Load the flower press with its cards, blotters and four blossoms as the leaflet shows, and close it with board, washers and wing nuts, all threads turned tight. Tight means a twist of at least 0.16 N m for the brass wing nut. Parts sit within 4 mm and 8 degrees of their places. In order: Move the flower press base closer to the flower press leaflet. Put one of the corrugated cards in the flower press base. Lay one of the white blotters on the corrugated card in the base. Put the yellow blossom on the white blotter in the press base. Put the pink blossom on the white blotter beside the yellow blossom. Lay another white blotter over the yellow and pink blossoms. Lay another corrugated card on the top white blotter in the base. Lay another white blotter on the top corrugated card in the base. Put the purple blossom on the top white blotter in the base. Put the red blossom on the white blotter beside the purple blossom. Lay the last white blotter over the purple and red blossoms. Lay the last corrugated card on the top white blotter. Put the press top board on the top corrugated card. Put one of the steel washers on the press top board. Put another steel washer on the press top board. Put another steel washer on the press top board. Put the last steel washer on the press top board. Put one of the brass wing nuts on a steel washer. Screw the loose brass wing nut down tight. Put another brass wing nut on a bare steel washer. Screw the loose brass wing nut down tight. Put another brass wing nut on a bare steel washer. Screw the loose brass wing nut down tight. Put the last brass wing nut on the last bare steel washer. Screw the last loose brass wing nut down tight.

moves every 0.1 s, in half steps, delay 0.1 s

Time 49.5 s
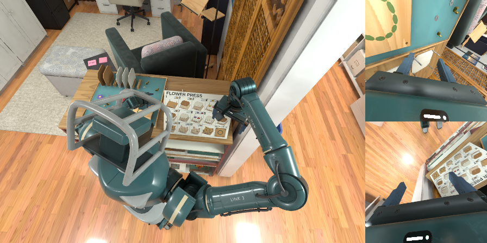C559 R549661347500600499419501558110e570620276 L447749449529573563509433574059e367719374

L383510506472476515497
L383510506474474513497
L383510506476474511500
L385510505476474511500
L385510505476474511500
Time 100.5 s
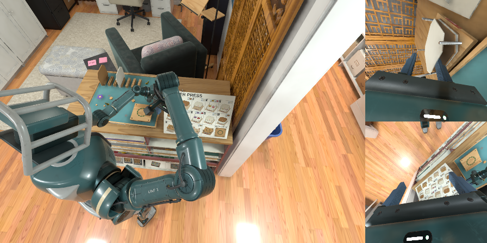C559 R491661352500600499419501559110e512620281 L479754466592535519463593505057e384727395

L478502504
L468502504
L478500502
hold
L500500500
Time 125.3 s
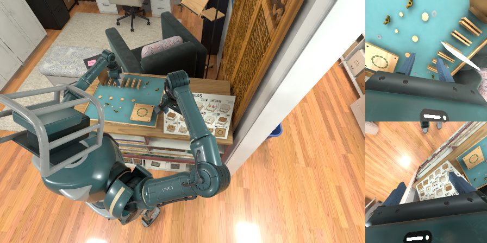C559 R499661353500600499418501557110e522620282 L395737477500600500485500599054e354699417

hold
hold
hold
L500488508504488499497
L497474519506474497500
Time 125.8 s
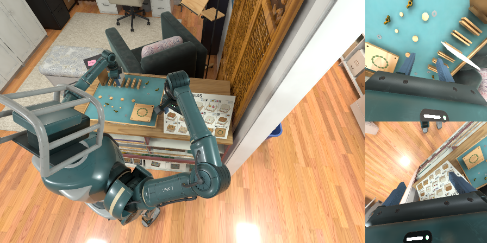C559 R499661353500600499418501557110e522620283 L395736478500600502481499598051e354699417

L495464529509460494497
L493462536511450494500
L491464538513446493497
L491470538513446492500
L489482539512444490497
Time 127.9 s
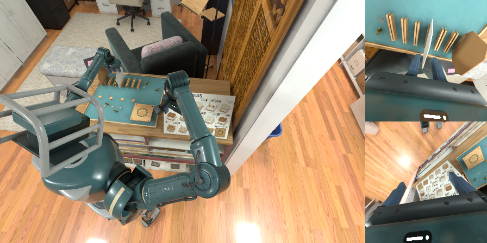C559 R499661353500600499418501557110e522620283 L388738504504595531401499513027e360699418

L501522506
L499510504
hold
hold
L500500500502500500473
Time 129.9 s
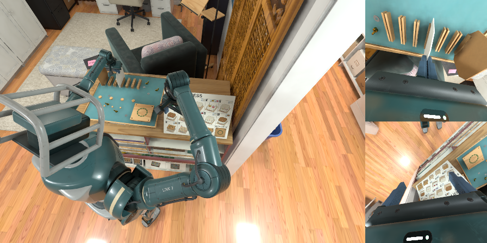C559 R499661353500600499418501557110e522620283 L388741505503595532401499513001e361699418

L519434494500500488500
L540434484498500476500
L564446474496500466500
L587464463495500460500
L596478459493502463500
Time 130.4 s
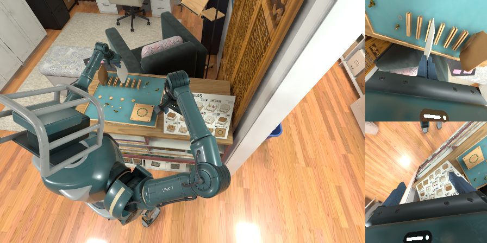C559 R499661353500600499418501557110e522620283 L400725501523593530403520513001e361699418

L600486459494502467500e514526489
L598492457496500468500e518532486
L598496457496500470500e525538483
L598500459497500472500
L598504459497500472500
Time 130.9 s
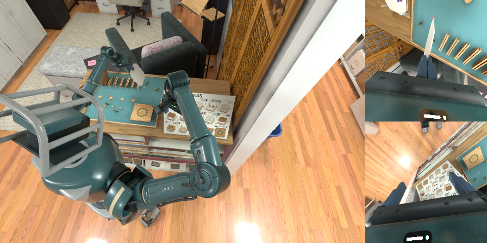C559 R499661353500600499418501557110e522620283 L427722489550583526414549512001e368708414

L596508457495500472500
L594512458495500472500
L594518460497500472500
L594524460496500470500
L590530461496500470500
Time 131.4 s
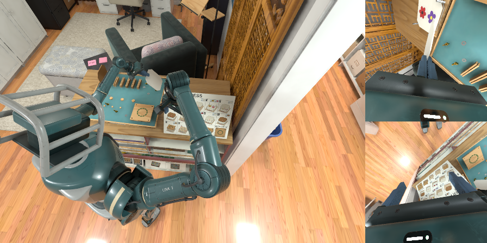C559 R499661353500600499418501557110e522620283 L454725477570567523430570509001e378719406

L587536463496500468500
L579548467496500466500
L569556469496500466500
L551554478496500470500
L532544486498500476500
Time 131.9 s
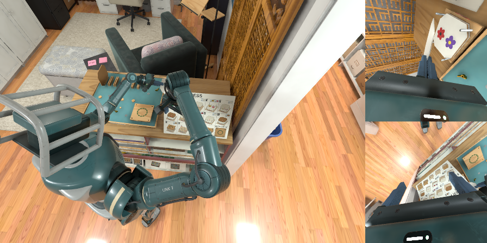C559 R499661353500600499418501557110e522620283 L476737468588544520454589506001e387728394

L515526493499500486500
hold
hold
hold
L498522498
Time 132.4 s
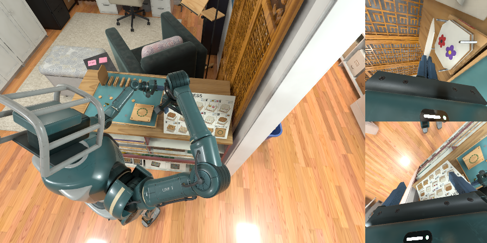C559 R499661353500600499418501557110e522620283 L479742467591536520462593505001e388729392

L495542495502498502500
L497544494
L502532498
L504520499
L504512501500500500515
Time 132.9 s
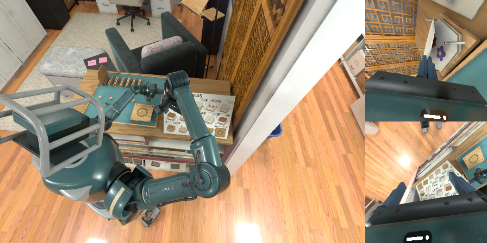C559 R499661353500600499418501557110e522620283 L478751466591536521462592506001e389731390

hold
hold
hold
L500500500500500500514
L500504500
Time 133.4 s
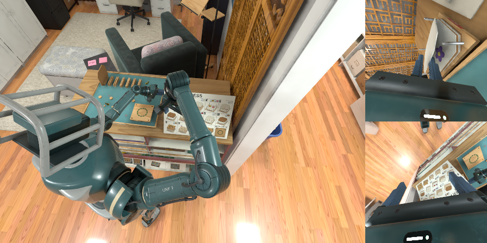C559 R499661353500600499418501557110e522620283 L479752466591536521462592506025e389731390

L502506500500500500519
L502506500
L500506500500500500521
L496504501
L490502500
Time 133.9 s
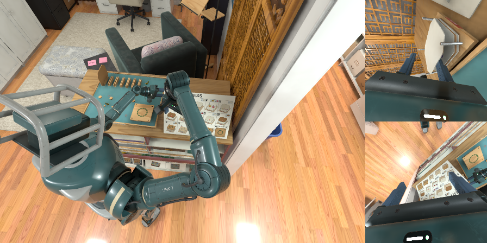C559 R499661353500600499418501557110e522620283 L479753466591536521462592506060e389731390

L478502502
L468502504
L478498504
hold
L500500500
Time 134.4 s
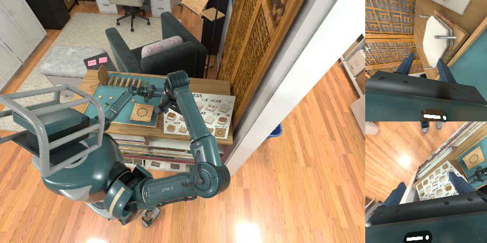C559 R499661353500600499418501557110e522620283 L474753467591536521462592506060e386732390

hold
L498494500
L496468501
L488440502500500500497
L465436509503506507500
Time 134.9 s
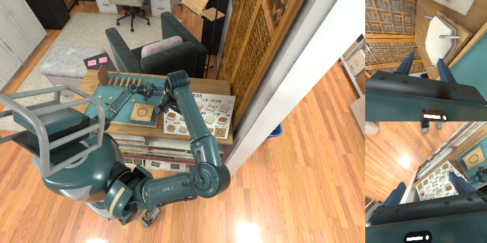C559 R499661353500600499418501557110e522620283 L472746467591536521462592506058e384732390

L440446517511512514495
L415464526516514519500
L402484531517516523497
L396488534517516525500
L395488536515514528496
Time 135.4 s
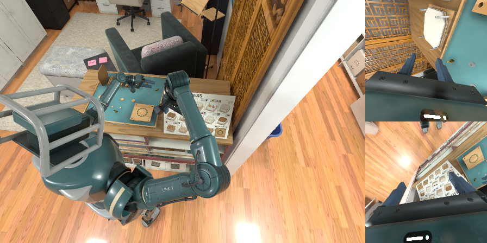C559 R499661353500600499418501557110e522620283 L449738474585551516447581524050e370726400

L395488536515510528500
L393488537513508526497
L395486536511506526500
L393486537511504526496
L395490536509502527500
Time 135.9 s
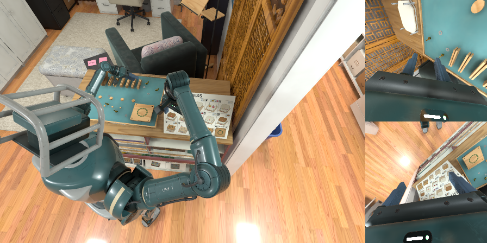C559 R499661353500600500418501557110e522620283 L419734484570569518430562537039e355717407

L393488538510500529496
L393488538508498529500
L393488537508496529497
L393488537506494529500
L391490537504490530500
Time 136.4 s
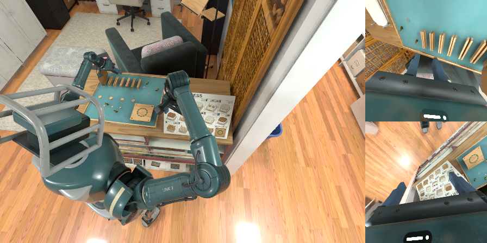C559 R499661353500600500418501557110e522620283 L389731495549584525416537539032e345706411

L389492537504486530500
L389496537502484532500
L393500537500478535500
L400504533498474533497
L425508524497476527500
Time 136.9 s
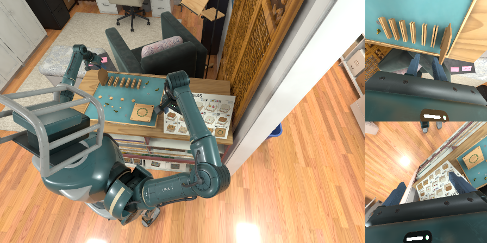C559 R499661353500600500418501557110e522620283 L359730505516594531403509523029e342695415

L456512514498480521500
L481508506498488511500
hold
hold
hold
hold
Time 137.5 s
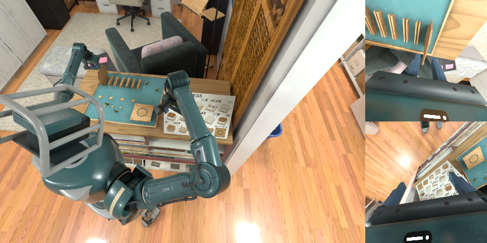C559 R499661353500600499418501557110e522620283 L353732507504595530401500513029e344693416

hold
L502502502
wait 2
L500500500
hold
L500502500
L501518506502500502500
L502534512
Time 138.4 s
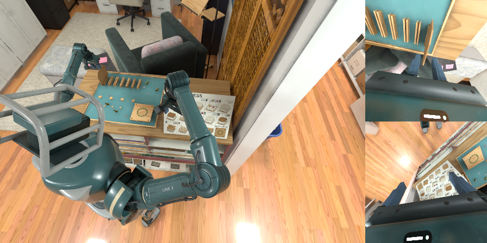C559 R499661353500600499418501557110e522620283 L353734508504595531401500513029e345693416

L500540512
L502536512
L501522508
L501510504
hold
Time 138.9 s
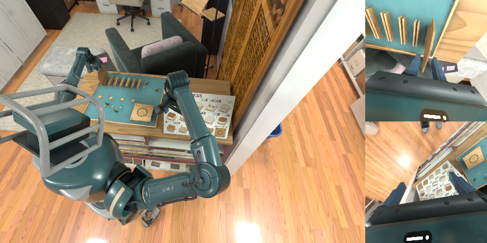C559 R499661353500600499418501557110e522620283 L353741510504595531401499513029e349693418

hold
L500500500500498500471
hold
hold
hold
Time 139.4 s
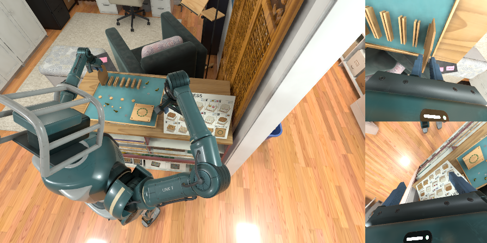C559 R499661353500600499418501557110e522620283 L353741510503595531401499512009e349693418

hold
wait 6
L498500500
hold
hold
hold
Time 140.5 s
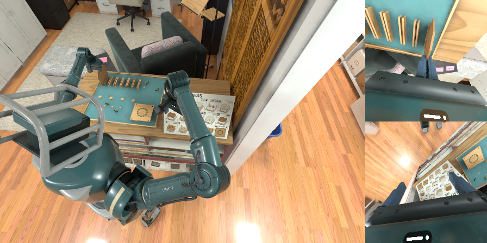C559 R499661353500600499418501557110e522620283 L353741510504595531401500513003e349693418

L500472500
L504444497500500498500
L524434489500500488500
L554436482497500474500
L578450473494500469500
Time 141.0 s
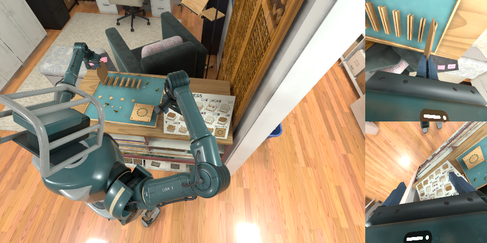C559 R499661353500600499418501557110e522620283 L359728508513594531401509512003e347692418

L598468467496500466500
L607480465496500468500
L607486463495500472500
L609492463495502474500e515530491
L605494464498502476500e518534488
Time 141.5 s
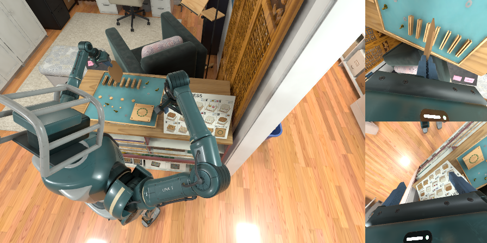C559 R499661353500600499418501557110e522620283 L388722498538588527408536512003e349700415

L607496463498500476500e526538489
L607500463498500478500
L605502464498500478500
L603504464496500478500
L603506464496502478500
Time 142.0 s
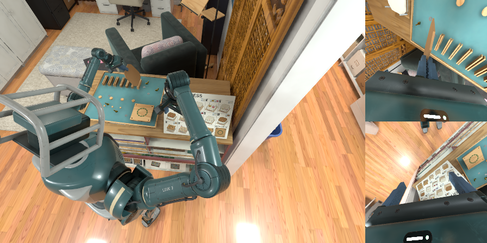C559 R499661353500600499418501557110e522620283 L417722488556579525417556510003e358710412

L604508466498500478500
L603512464498500478500
L603514464498500478500
L603518464498500478500
L602520467498500476500
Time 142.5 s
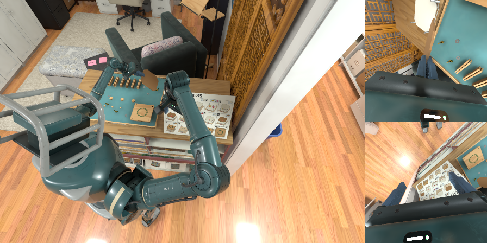C559 R499661353500600499418501557110e522620283 L446725478571566523431572509003e371719406

L600526467497500474500
L598532467497500474500
L592542468497500472500
L584548470496500470500
L565550478497500472500
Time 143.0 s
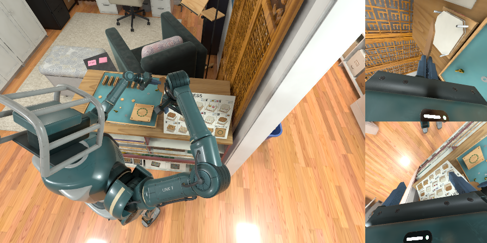C559 R499661353500600499418501557110e522620283 L473735469586546520452587506003e384727397

L546548483498500476500
L521528492499500486500
L504508497
L500500500500500500500
hold
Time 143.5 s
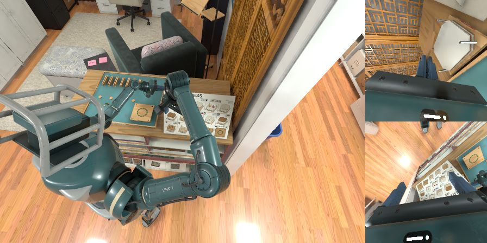C559 R499661353500600499418501557110e522620283 L479742466591536520462592505003e388729392

L500504500
L498520500500500498500
L496536501
L498538500
L500532500498500500500
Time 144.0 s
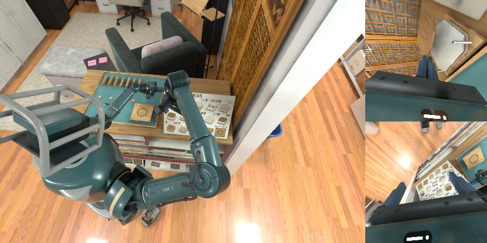C559 R499661353500600499418501557110e522620283 L478749466591536520463593505003e388730392

L504522499
L504510499500500500513
hold
hold
hold
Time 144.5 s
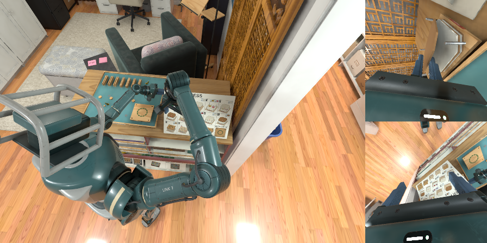C559 R499661353500600499418501557110e522620283 L479751466591536519463593504016e389730392

L500502500500500500515
L500504500
L502504500500500500520
L502506500
L500506502500500500520
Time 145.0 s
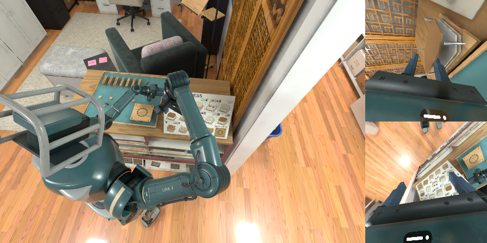C559 R499661353500600499418501557110e522620283 L479752466591536519463593504045e389730391

L496506503
L490504502
L476502502
L468500504
L478500502
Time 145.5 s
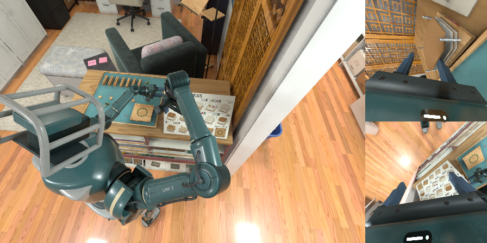C559 R499661353500600499418501557110e522620283 L475753467591536519463593504060e387731391

hold
L500500500
hold
L500496500
L496472501
L492446501
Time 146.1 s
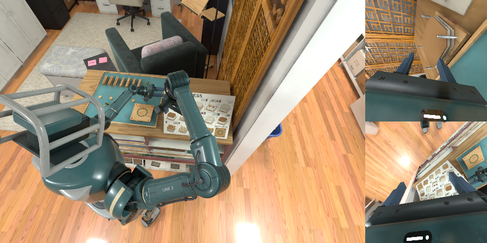C559 R499661353500600499418501557110e522620283 L474752467591536519463593504060e385731391

L492438500
L494446499
L496468499502502500500
L498488500
L500500500500500500500
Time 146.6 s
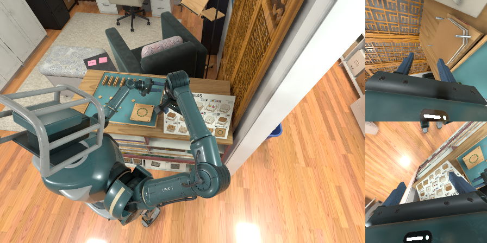C559 R499661353500600499418501557110e522620283 L472739467591536519463593505060e383731393

hold
hold
B500500501
B501503510
B503509527
B505515544
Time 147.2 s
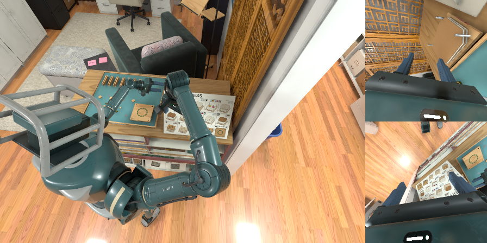C559 R498661355500600500416500555110e522620288 L468739469591536521463593504060e379731393

L497502505 B506519555
B506520558
B506518552
B505513540
B502507522
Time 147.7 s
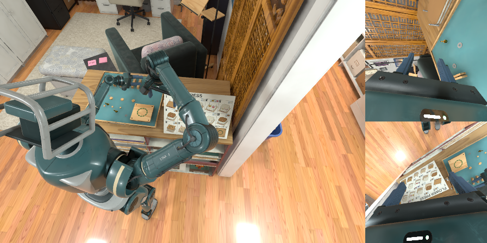C559 R478661380501600499407501537110e516620318 L427739486585535539463593497060e355731393

hold
hold
hold
hold
hold
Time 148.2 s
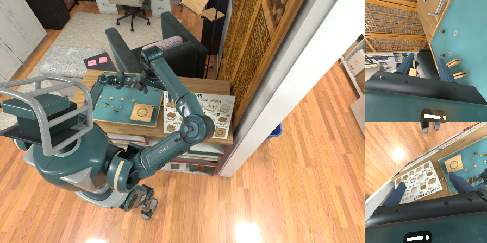C559 R476661382501600500406501535110e515620320 L423739487584536541463593496060e354731393

hold
hold
hold
hold
R494512499500512500500 L500506480504508509500
R488524500502526500493 L500510457510518519500
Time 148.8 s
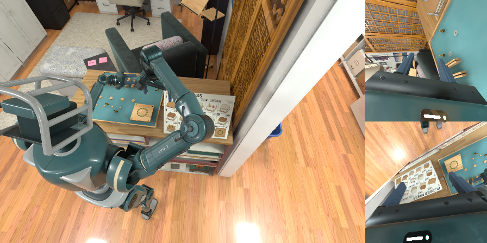C559 R476661383501600500407501536110e515620320 L422739486584536540462592496060e353731392

R482536501504538497500 L498516435513524528500
R478544502504548497494e492490500 L495520418515530536497
R477552506506554499500e488488502 L494524405516536542500
R475558509506556499495 L495524397516538544500
R476560513506556501500e496504523 L494524393516536544500
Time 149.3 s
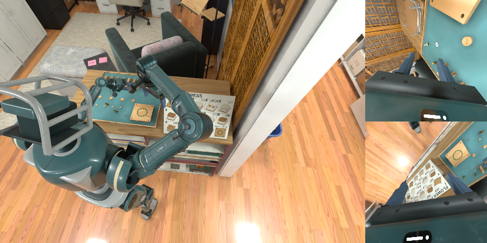C559 R470673383503600503431500572095e513617321 L421745465577558525437574523057e343734387

R476560515506556501495e495506529 L492524392516536544500
R477562519506556501500e486498531 L492524394515536546500
R477564521507558503496e478492533 L491526396515536546497
R476564525507558503500e472490536 L490526402517536546500
R479564526507556503495e471494542 L490526412516534544500
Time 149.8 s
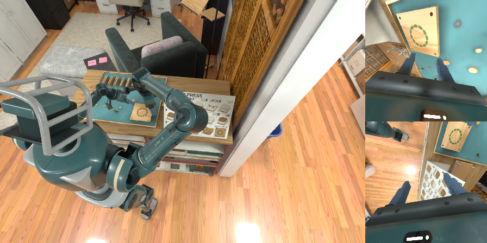C559 R464691388505600506479495598085e508617331 L419752435553584514426537556054e334734385

R479564528507556503500e483512548 L488528427514532544500
R479564530507556505495e481516550 L491526443514530540500
R482564534507556505500e481520552 L495522462512524530500
R482564534507556505495e484526554 L496516476508518521500
R483566538507558507500e486536556 L496508489504510511500
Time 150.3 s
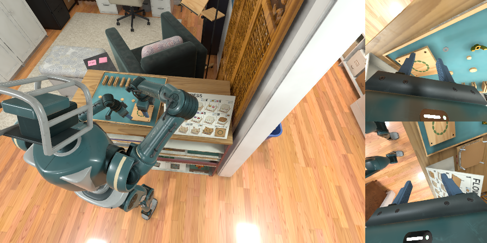C559 R458709397506599509533489594071e502621345 L416758419525596517437503578054e336733388

R483562540507558507495e486538554 L500502498
R485562539507556507500e487544551
R485562541507556507495e489548549
R488558543507556507500e484544544
R488556543507556507496e487552541
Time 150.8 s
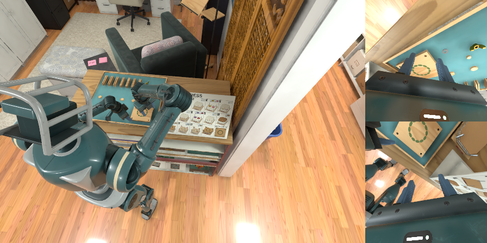C559 R454727408506599512577488562060e498634360 L416759418522596517439500580054e336733388

R490556545506558509500
R492554546506558509500e484552536
R492552546506556509500
R494548546506556509500e487552527
R497546547506556509500e490560524
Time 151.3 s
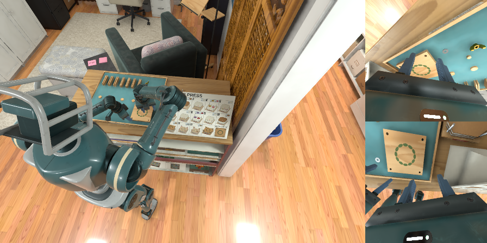C559 R451742420505599514599493512056e494649369 L416759418522596517439500579054e336733388

R499542547504556509500
R499538547504556509500
R499536547504556509500
R503532546504556509500
R505528546504554509500
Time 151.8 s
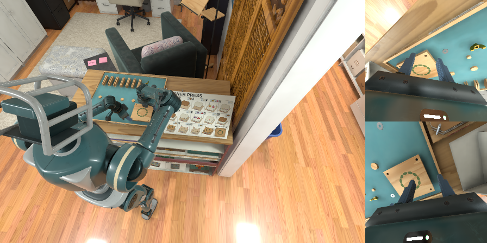C559 R450753434504599514591503458056e488662375 L416759418522596517439500579054e336733388

R506522544504552509500
R507518539502548510500
R506512529501538508500
R504508522501526504500
R502502512500512502500
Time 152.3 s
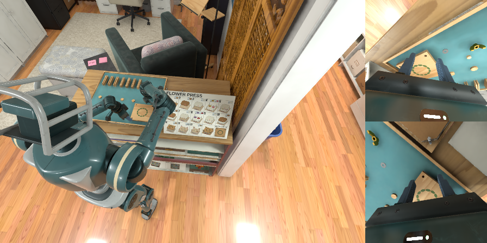C559 R451758444502599514564510424056e482670377 L416759418522596517439500579054e336733388

hold
hold
R494518501502498498500 L505518503
R489538504 L509538506
R491544506 L510542508
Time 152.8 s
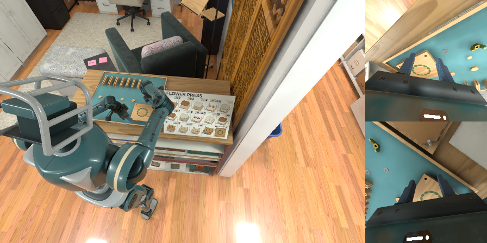C559 R451761445502599515562510422056e480673378 L417762419522596517439500579054e337733387

R499536506 L507536507500500502500
R500524502 L507524503
R502512502 L504510501
hold
L500502500
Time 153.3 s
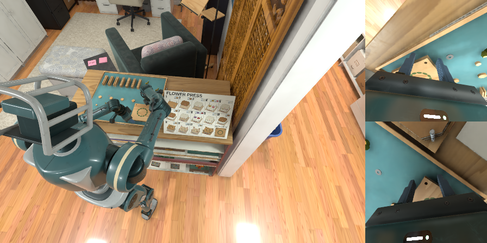C559 R450768447502599515562510422056e478678378 L418769420521596517439499580054e338734386

R500500500500500500497 L500500500500500500497
R500500500
R500500500500500500497 L500500500500500498497
R500500498500500500497
R500500500500500500497 L500500500500500500497
